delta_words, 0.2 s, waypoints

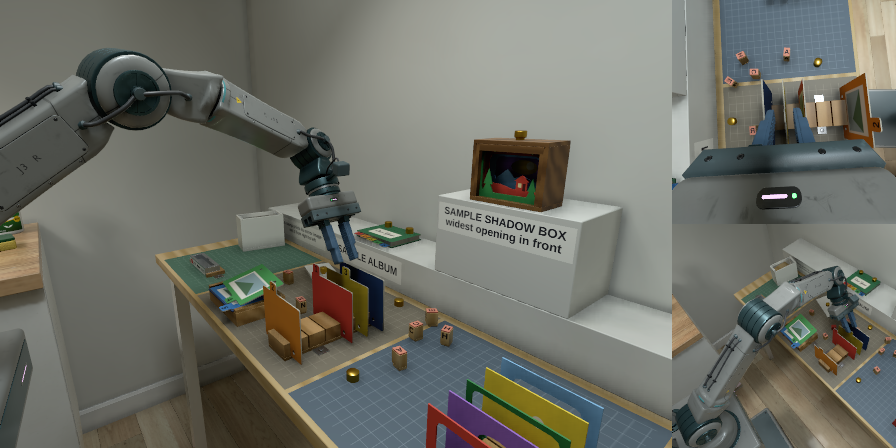R 13 260 724, 30 87 -40, -81 0 -59, 26. Base. Camera 408, 0 26 96, 100 2 0

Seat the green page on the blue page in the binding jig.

R right 1 down 14 away 1 B500500500
